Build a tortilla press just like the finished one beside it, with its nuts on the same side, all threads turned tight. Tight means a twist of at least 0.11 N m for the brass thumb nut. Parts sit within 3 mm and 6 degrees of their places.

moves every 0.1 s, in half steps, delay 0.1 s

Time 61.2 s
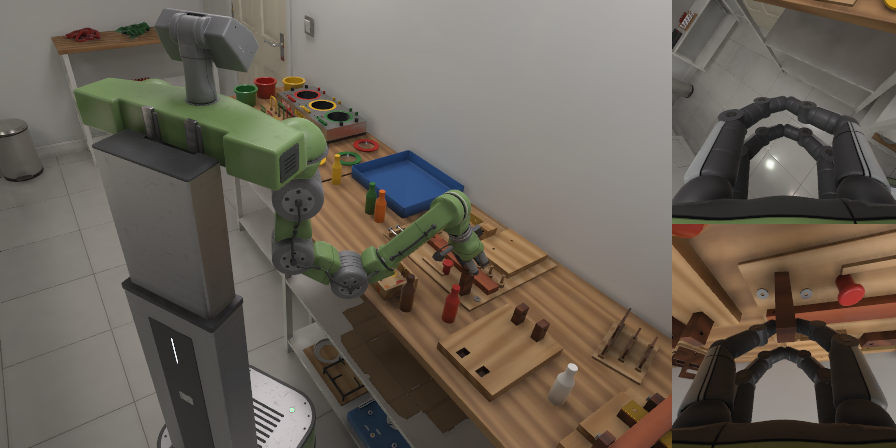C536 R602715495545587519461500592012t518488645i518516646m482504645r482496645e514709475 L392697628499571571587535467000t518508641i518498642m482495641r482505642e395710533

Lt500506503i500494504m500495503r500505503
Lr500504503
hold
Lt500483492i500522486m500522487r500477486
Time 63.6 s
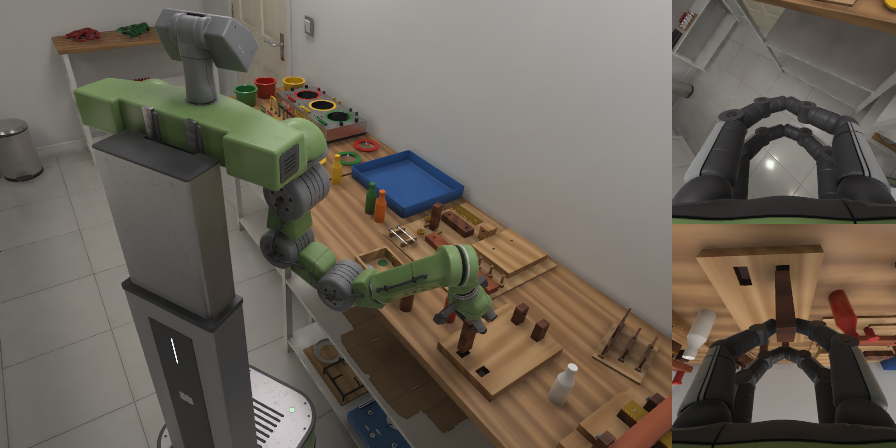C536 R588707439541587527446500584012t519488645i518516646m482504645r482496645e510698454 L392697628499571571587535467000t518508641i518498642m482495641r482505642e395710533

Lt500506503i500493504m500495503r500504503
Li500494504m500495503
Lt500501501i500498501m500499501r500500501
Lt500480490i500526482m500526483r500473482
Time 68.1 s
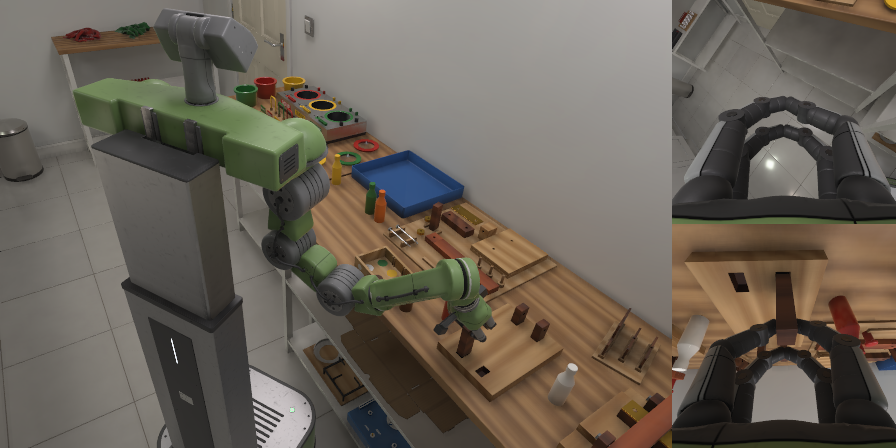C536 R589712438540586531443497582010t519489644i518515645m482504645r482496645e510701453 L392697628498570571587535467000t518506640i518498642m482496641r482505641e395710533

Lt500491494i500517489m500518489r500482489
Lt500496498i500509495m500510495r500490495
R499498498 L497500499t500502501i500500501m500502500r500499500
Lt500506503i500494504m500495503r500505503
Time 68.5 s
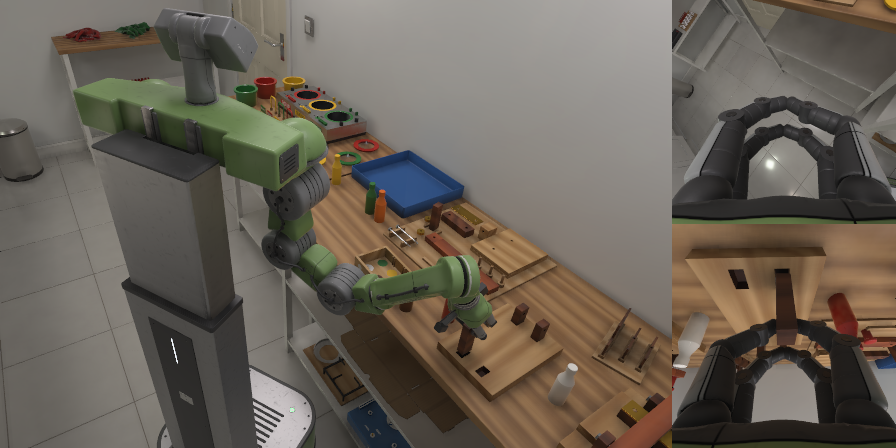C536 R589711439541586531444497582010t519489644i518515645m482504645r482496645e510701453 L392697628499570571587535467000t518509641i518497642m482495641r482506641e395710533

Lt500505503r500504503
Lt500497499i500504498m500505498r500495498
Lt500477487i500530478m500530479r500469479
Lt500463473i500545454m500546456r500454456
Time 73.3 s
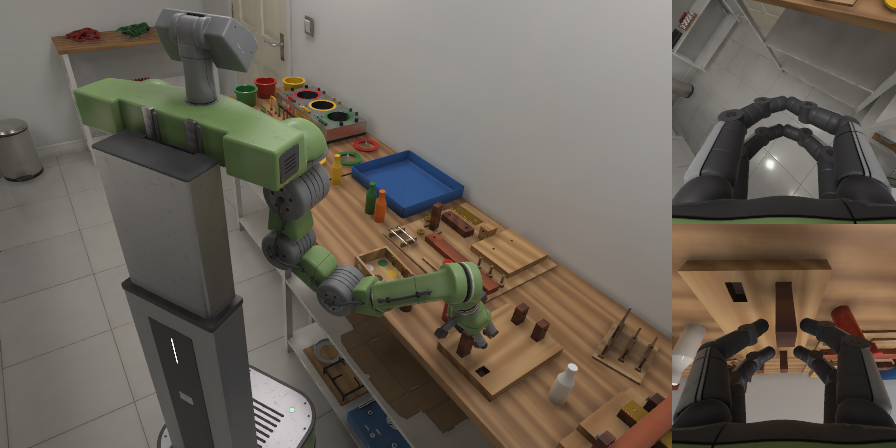C536 R589718439537588529443497582032t519477646i518525647m482521647r482479647e510703455 L392697628499570571587535467000t518509642i518496643m482494643r482506642e395710533

Lt500505503m500496503
Ri500498500m500501500 Lt500499500i500501500m500503499r500498500
Lt500479489i500528480m500529481r500472482
Lt500464474i500545455m500545457r500455458
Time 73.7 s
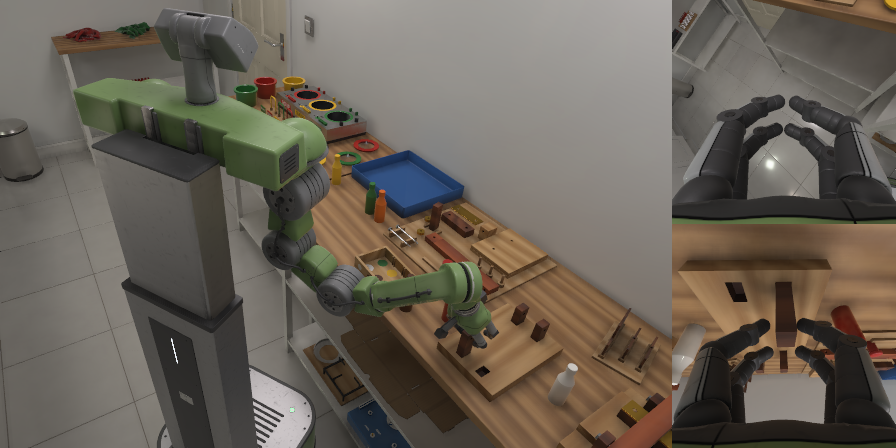C536 R589718439537588529443497582029t519478646i518522647m482522647r482479647e510703455 L392697628499570571587535467000t518509642i518497643m482495643r482506642e395710533

Rt500500501 Lt500466473i500543453m500544454r500455454
Lt500473479i500537464m500539464r500461464
R499484498 Lt500479485i500532473m500532474r500468474
R500462500m500501500r500499500 Lt500485490i500525481m500526482r500475482
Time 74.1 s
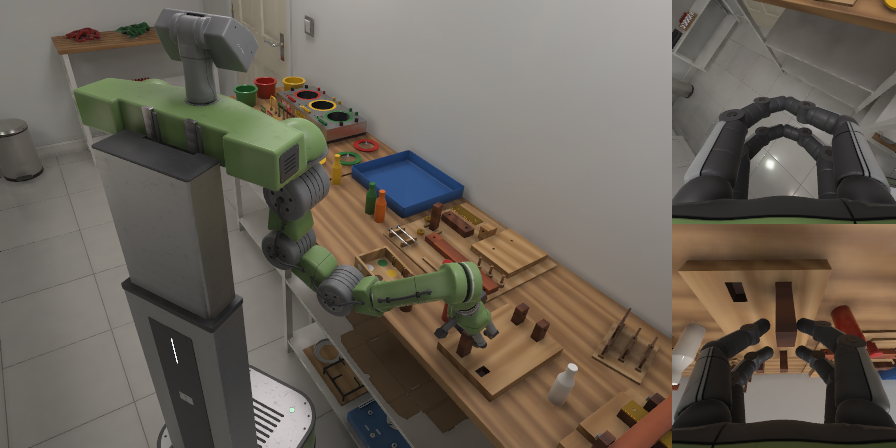C536 R589717439537588529443497582028t519478647i518522647m482522647r482479647e510702454 L392697628499570571587535467000t518506640i518497642m482496641r482504641e395710533

R510448517498498501500t500497500i500503500m500503500r500496500 Lt500491495i500518489m500518489r500482489
R527444545 Lt500497498i500510495m500510495r500490495
R543452577497496502500 Lt500502501i500501500m500501500r500498500
R554464603496494505500r500499500 Lt500506503i500494504m500495503r500505503
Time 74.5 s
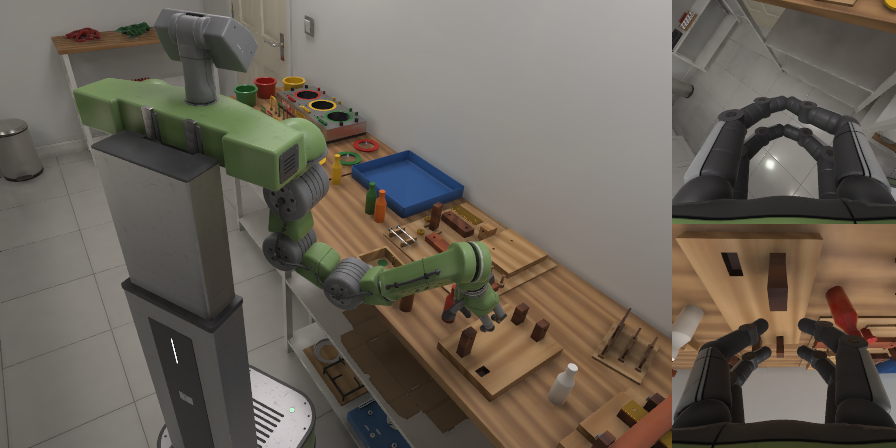C536 R595706448536589528442498581034t519475647i518524647m482524647r482475647e516696456 L392697628499570571587535467000t518509641i518497642m482494642r482506642e395710533

R556474621496494505500e540470544 Le500502500
R551480628495496503500e537476550 Lr500503502
R541484631495496503500e532478553 Lt500482491i500524484m500525485r500475485e501504502
R530490633495494503500e531482556 Lt500466477i500544460m500544462r500456462
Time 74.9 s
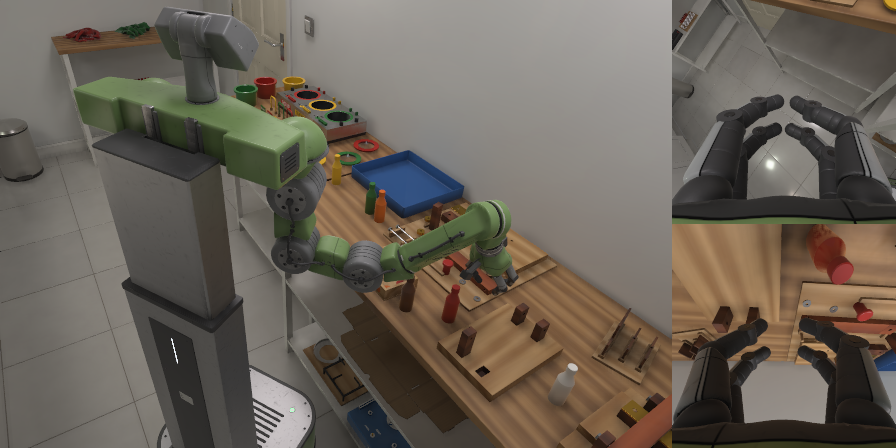C536 R606702474531592525439499579034t519475647i518525647m482525647r482475647e525690466 L392697628498570571587535467000t518510642i518496644m482494643r482506643e395710533

R523490636497494502500e529486557 Lt500463470i500545449m500546450r500454450
R516494637498496504500 Lt500471478i500539461m500541461r500460461
R509494637498496504500 Lt500477483i500534470m500535471r500466471
R500496637497494502500 Lt500483489i500528479m500528480r500473480
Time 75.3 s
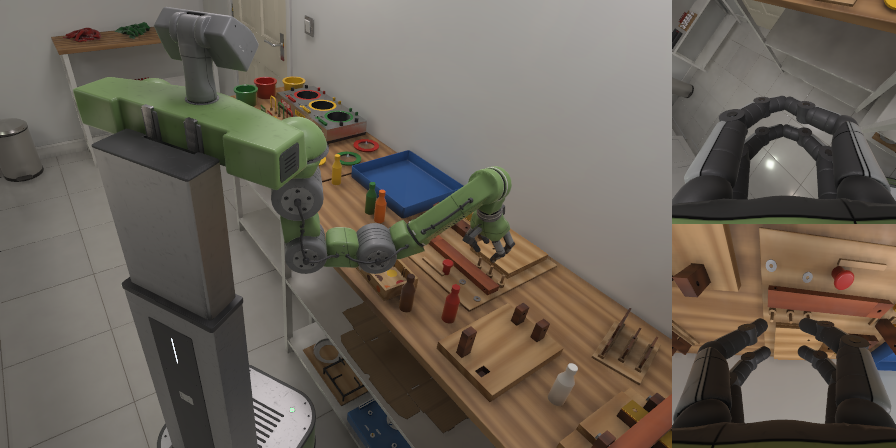C536 R610701504527594523436499577034t519475647i518525647m482525647r482475647e531686479 L392697628498571571587535467000t518506640i518497642m482495641r482504641e395710533

R491498638497494502500 Lt500489493i500520486m500521486r500480487
R483500636498496504500 Lt500495497i500513493m500513493r500488493
R475500634498496504500 Lt500501501i500504499m500504499r500496499
R469502632498494504500 Lt500507503i500494504m500495503r500505503
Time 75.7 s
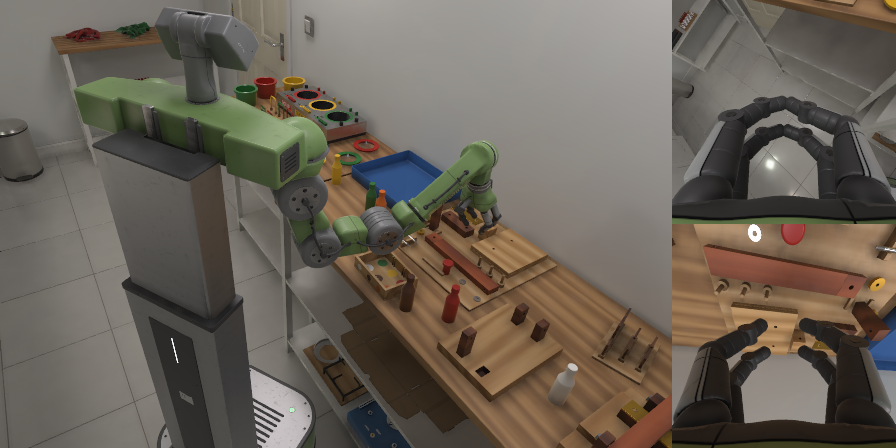C536 R607701533523595521433500574034t519475647i518525647m482525647r482475647e534683494 L392697628498571571587535467000t518508641i518497643m482495642r482506642e395710533

R462504632498494504500 Lr500504503
R456508629498496504500 Lt500504502i500496502
R452510619498496501500 Lt500482491i500524484m500524485r500475485
R452514603499496503500 Lt500466477i500544460m500544462r500456462
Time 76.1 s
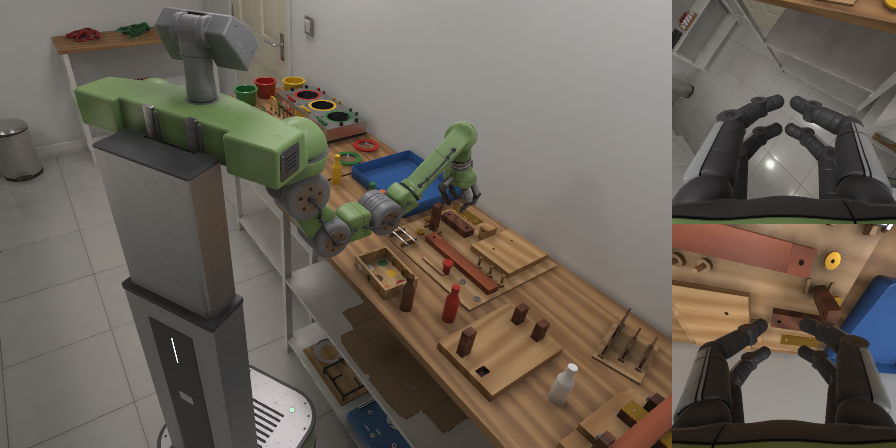C536 R599703561520596519431500572034t519475647i518525647m482525647r482475647e532681509 L392697628498571571587535467000t518510642i518497644m482494643r482506643e395710533

R462516576 Lt500463470i500545449m500546450r500454450
R474518546500498500500 Lt500471477i500539461m500540461r500460461
R485516521 Lt500477483i500534470m500534471r500466470
R494506506 Lt500483489i500527479m500527480r500472479
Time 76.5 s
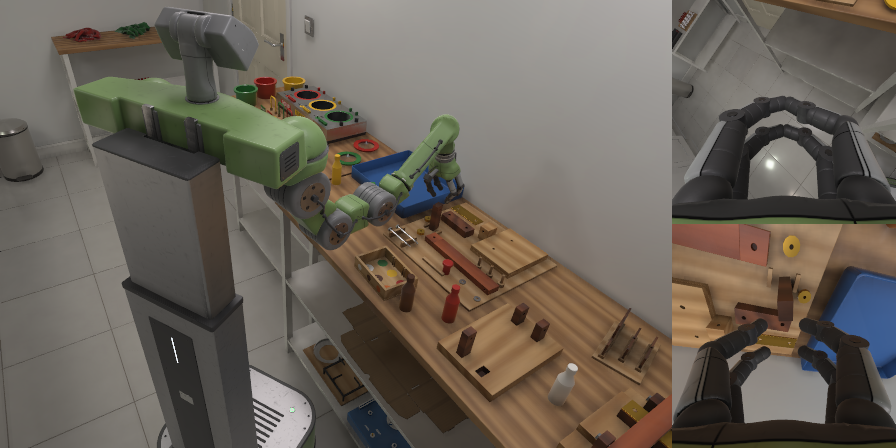C536 R592707573519597518429501571034t519475647i518525647m482525647r482475647e530681515 L392697628499571571587535467000t518506640i518497642m482496641r482504641e395710533

Lt500489493i500520486m500520487r500480486
Lt500495497i500512493m500512493r500487493
R499498498 Lt500501501i500504499m500504499r500496499
Lt500506503i500494504m500495503r500505503
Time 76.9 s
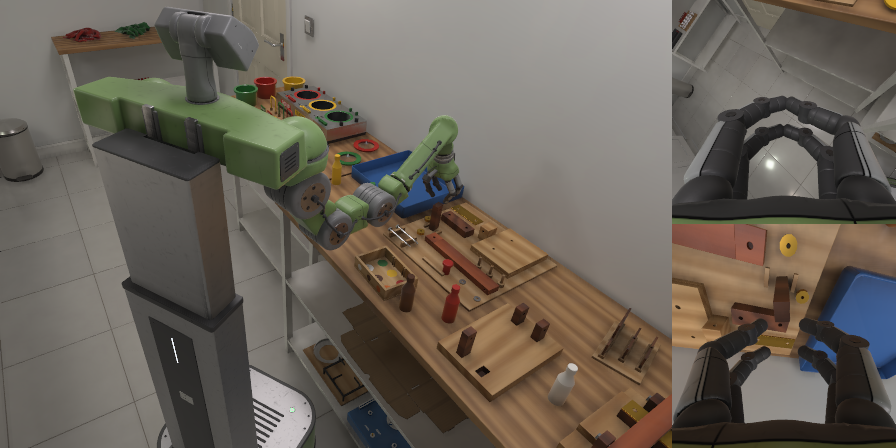C536 R592707573519597518429500571034t519475647i518525647m482525647r482475647e530682515 L392697628499571571587535467000t518508641i518497642m482494641r482506642e395710533

hold
Lt500504502m500497502r500503502
Lt500483491i500524484m500524485r500475485
Lt500466477i500544460m500543462r500456462
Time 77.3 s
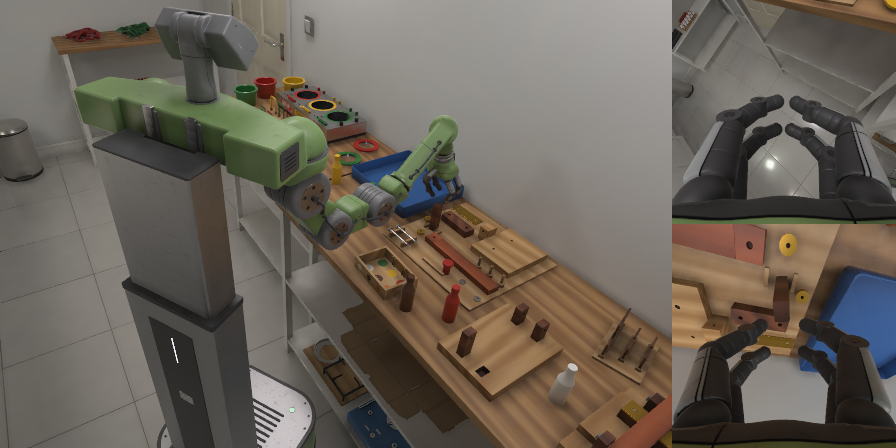C536 R592707573519597518429500571034t519475647i518525647m482525647r482475647e530682515 L392697628499571571587535467000t518510642i518496643m482494643r482506643e395710533

Lt500463470i500545449m500546450r500454450
Lt500471478i500539461m500540462r500460461
R498500497 Lt500477483i500534470m500534472r500466471
Lt500483489i500528479m500527480r500472479
R499498498 Lt500489493i500520486m500520487r500480486
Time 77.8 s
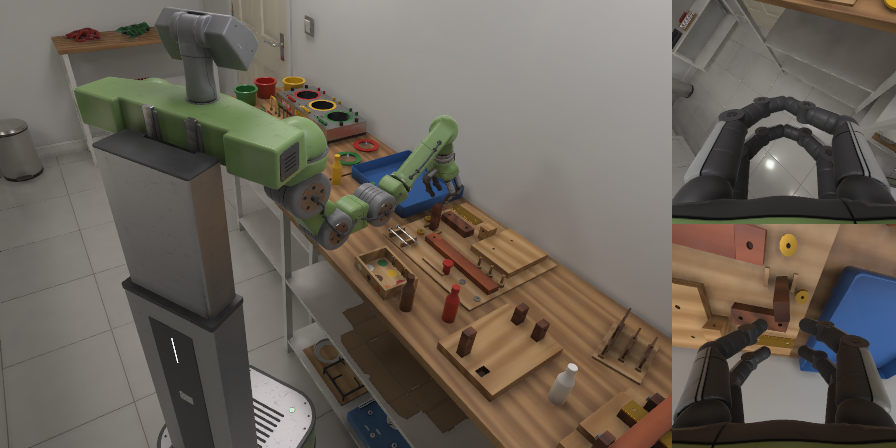C536 R593707573519596518429500571034t519475647i518525647m482525647r482475647e530682515 L392697628499571571587535467000t518506640i518497642m482495641r482505641e395710533

Lt500495497i500513493m500512494r500487493
R499498498 Lt500501501i500504499m500504499r500496499
Lt500507504i500494504m500495504r500505504
Lt500506503r500504503
Lt500502501i500498501m500499501r500500501
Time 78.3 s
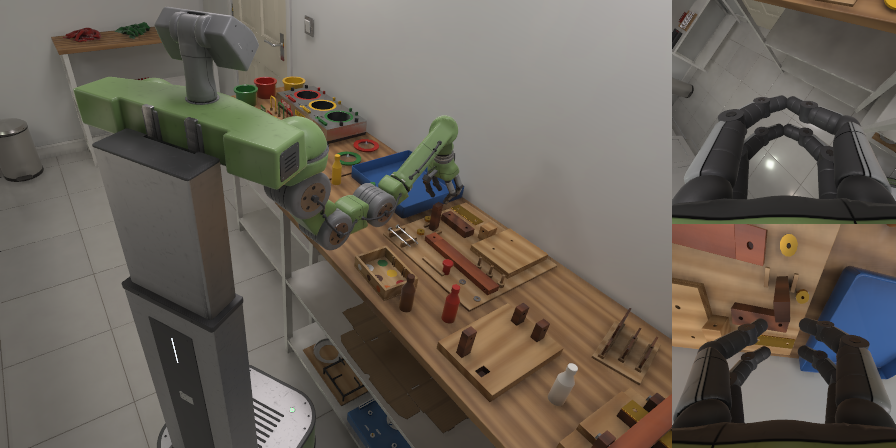C536 R593707573519597518429500571034t519475647i518525647m482525647r482475647e530682515 L392697628499571571587535467001t518511643i518495644m482493643r482508644e395710533

Lt500480489i500526482m500526482r500473482
Lt500465475i500545457m500544459r500455459
Lt500465471i500544451m500545451r500455450
Lt500472478i500538462m500540463r500460462
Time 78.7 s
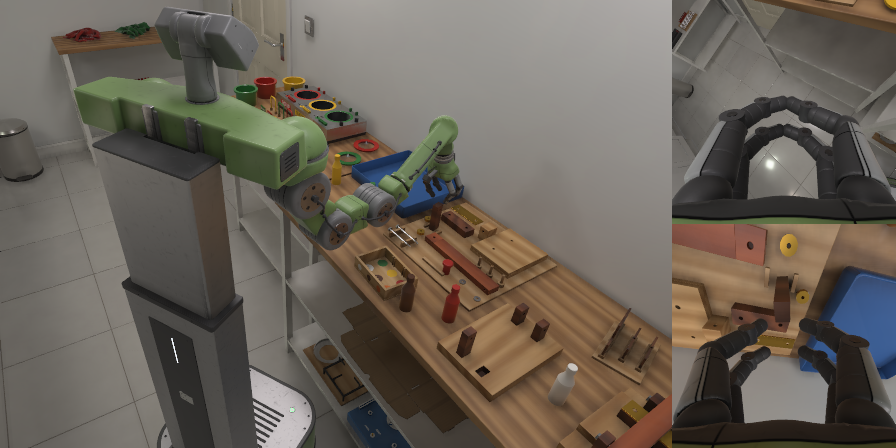C536 R593707573519597518429500571034t519475647i518525647m482525647r482475647e530682515 L392697628499571571587535467000t518507641i518498642m482496641r482504641e395710533

R499502498 Lt500478484i500533472m500533473r500466472
R500514496501498502500 Lt500484490i500527480m500526481r500473480
R499526494 Lt500490494i500519487m500519488r500480487
R497532495 Lt500496498i500511494m500512495r500488494
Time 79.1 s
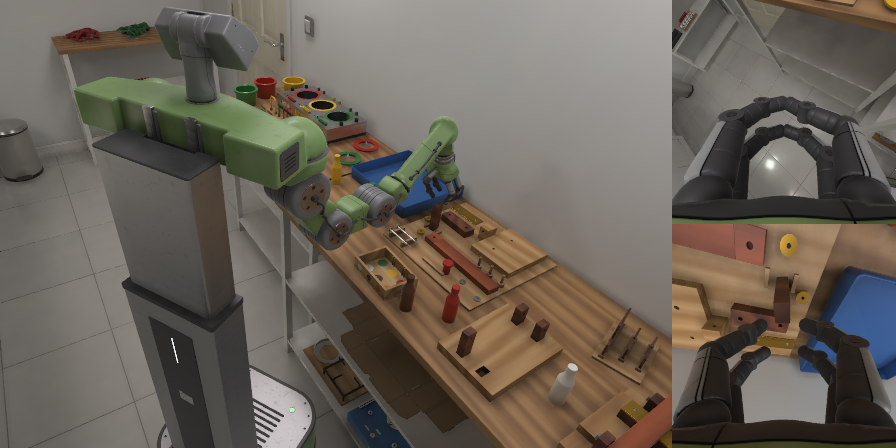C536 R593711573518597519429499570034t519475647i518525647m482525647r482475647e530683514 L392697628499571571587535467000t518507640i518497642m482495641r482505641e395710533

R498532497 Lt500501501i500503500m500503500r500497499
R499526498 Lt500506503i500494504m500495503r500505503
R499516498 Lm500496503
R497506499 Lt500502501i500498501m500499501r500500501
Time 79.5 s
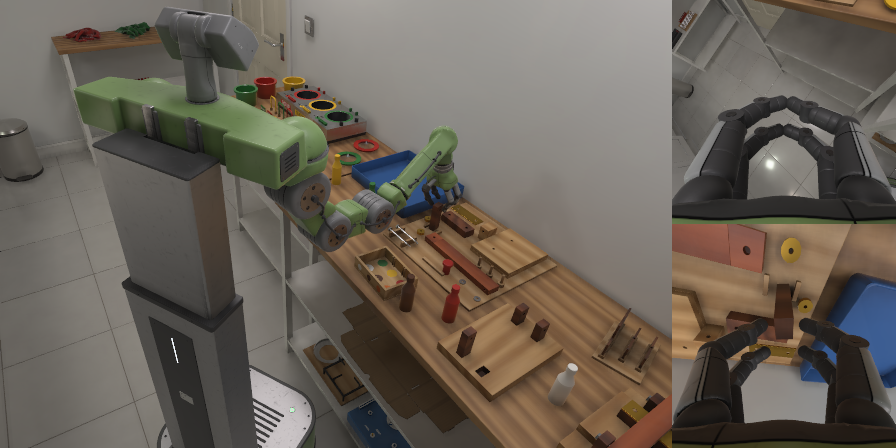C536 R593716572518597519429499570034t519475647i518525647m482525647r482475647e529687513 L392697628499571571587535467000t518511642i518495644m482493643r482508643e395710533

Lt500481490i500526482m500526483r500473483
Lt500465476i500544458m500545460r500455460
Rt500505500i500496500m500496500r500504500 Lt500465471i500544451m500545451r500455451
Rt500506500i500495500m500495500r500505500 Lt500472478i500538462m500540463r500460462
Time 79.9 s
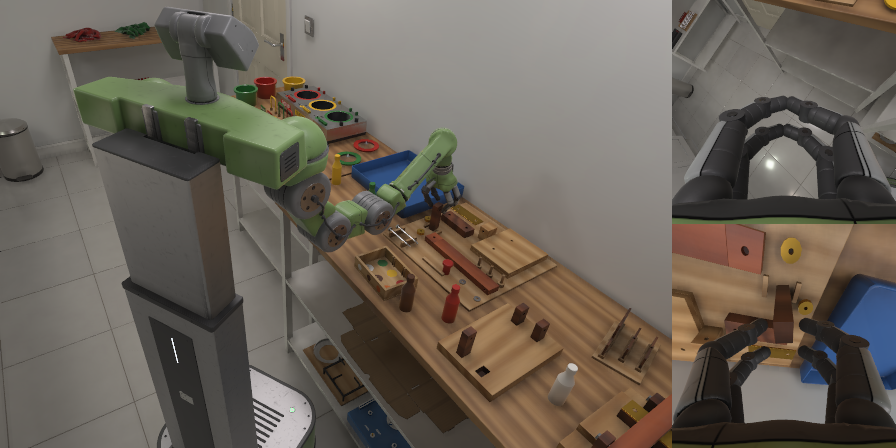C536 R593717573518597519429499570034t519475647i518525647m482525647r482475647e529687513 L392697628499571571587535467000t518507641i518498642m482496641r482505642e395710533

Rt500506500i500495500m500495500r500505500 Lt500478484i500533471m500533472r500466471
Rt500506500i500495500m500495500r500505500 Lt500484490i500527480m500526481r500473480
Rt500506500i500495500m500495500r500505500 Lt500490494i500519487m500519488r500480487
Rt500506500i500495500m500495500r500505500 Lt500496498i500512494m500511494r500488493
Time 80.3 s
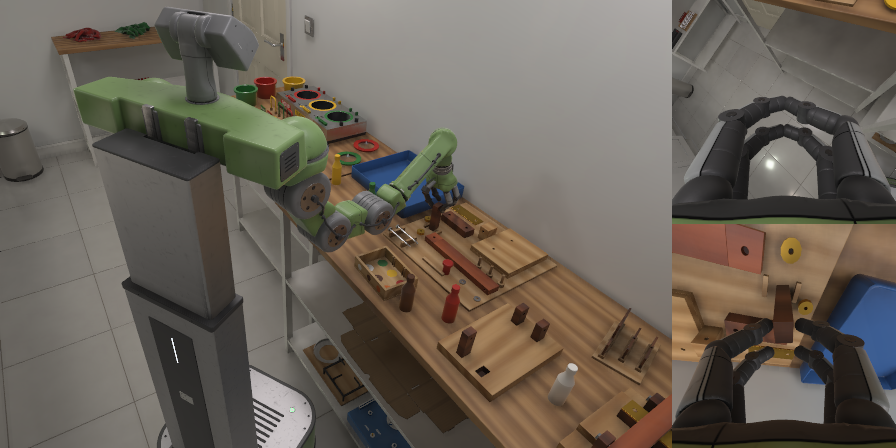C536 R593717573518597519429499570020t519483647i518519647m482519647r482481647e529687513 L392697628499571571587535467000t518506640i518497642m482496641r482505641e395710533

Ri500498500m500495500r500505500 Lt500501501i500503500m500503500r500496499
Rt499500499i500500499m500495500r500505500 Lt500506503i500494504m500495503r500505503
Rm500495500r500505500 Lr500504503
Rm500495500r500505500 Lt500502501i500498501m500499501r500500501
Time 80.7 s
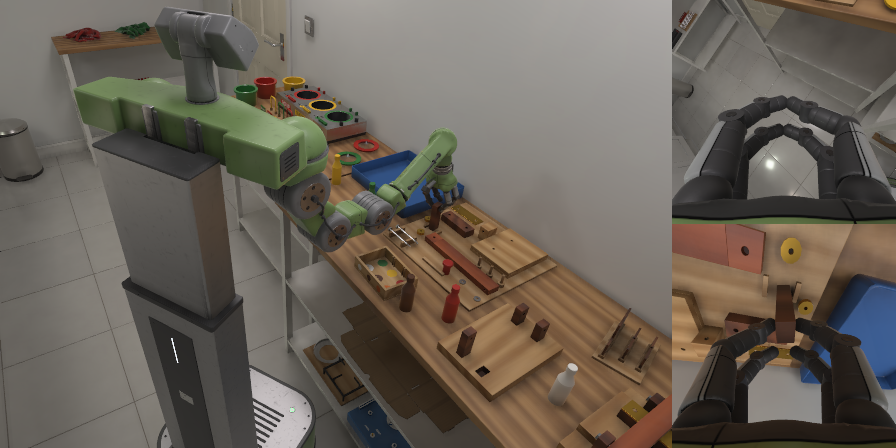C536 R593717573518597519429499570018t518485647i518519647m482513647r482487647e529687513 L392697628499571571587535467000t518511642i518495645m482493643r482508644e395710533

Rm500495500r500505500 Lt500481490i500526482m500526483r500473483
Rm500495500r500505500 Lt500465476i500544458m500544460r500455459
Ri500500501m500495500r500505500 Lt500465472i500544451m500545452r500455451
Rt500512495i500483493m500483491r500517491 Lt500472478i500539462m500540463r500460462
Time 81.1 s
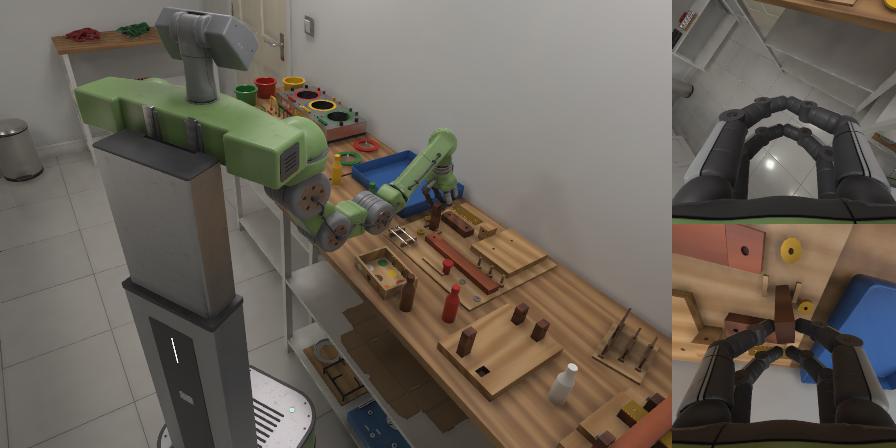C536 R593717573518597519429499570019t518484647i518519647m482507647r482493647e529687513 L392697628499571571587535467000t518506641i518498642m482496640r482504641e395710533

Rt500529484i500460476m500462472r500538472 Lt500478484i500533471m500533473r500466471
Rt501541469i500446453m500450447r500550447 Lt500484489i500527479m500526481r500473479
Rt501542468i500446451m500450445r500550445 Lt500490494i500519487m500519488r500480487
Rt500540470i500446453 Lt500496498i500512494m500511495r500488494
